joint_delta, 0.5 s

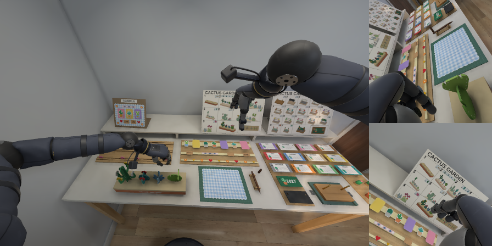R joints 100 46 -71 120 -107 98 -110, 487 -149 467, 0 0 -100, 100 0 0, 96, tips 15 -12 123, 21 106 124, 4 106 125, -13 107 122, -28 104 102. L joints 77 56 -103 109 98 -32 -33, 457 135 164, 1 -9 -100, -28 96 -9, 5, tips 15 -32 124, 16 -62 126, 6 -44 74, -10 -40 66, -22 -39 59. Torso joints 809. Base. Head 5 41. Camera 134 7 728, 75 6 -66, 8 -100 0

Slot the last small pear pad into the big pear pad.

R502499501499501502500500 L521608480467423532630499t500500500i499499500m500500500r500500500l500500500 T499 B500500500 E501501
